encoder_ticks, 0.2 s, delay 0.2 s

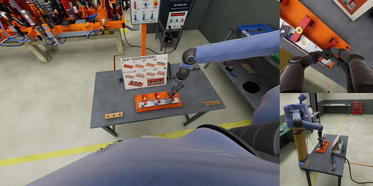R joints 96 60 -124 126 -64 -14 -154, 534 -353 109, -1 1 -100, 59 -81 -1, 25, tips 0 -24 176, 15 23 178, -15 24 178. Torso joints 862. Base. Head -8 58. Camera 124 -18 843, 52 -7 -85, -14 -99 0
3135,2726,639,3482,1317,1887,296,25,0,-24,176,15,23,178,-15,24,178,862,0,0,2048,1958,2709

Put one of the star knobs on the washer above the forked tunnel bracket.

3125,2727,646,3478,1317,1884,383,10,0,-5,169,15,9,173,-15,8,173,862,0,0,2048,1958,2708
